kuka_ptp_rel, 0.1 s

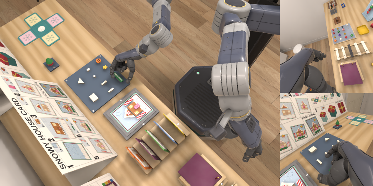R joints 65 40 -91 110 -6 -82 119, 534 -260 74, 60 23 -76, 35 -94 0, 32, tips 15 14 124, 15 79 125, 6 43 74, -10 40 66, -21 39 60. L joints -46 95 68 69 -113 -97 76, 554 195 277, 19 -12 -98, 20 -97 16, 96, tips 15 12 123, 21 -106 124, 4 -106 125, -13 -107 122, -28 -104 102. Torso joints 562. Camera 812 142 922, -30 -32 -90, -68 73 -3

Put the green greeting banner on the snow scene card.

R: PTP_REL {A1 -1.18, A2 -0.98, A3 0.65, A4 -0.12, A5 -2.01, A6 -3.25, A7 2.45}
R: GRIP(32.0)
L: PTP_REL {A1 0.04, A2 0.19, A3 -0.11, A4 -0.14, A5 -0.11, A6 -0.15, A7 -0.04}
SET_torso({t1 -1.6})
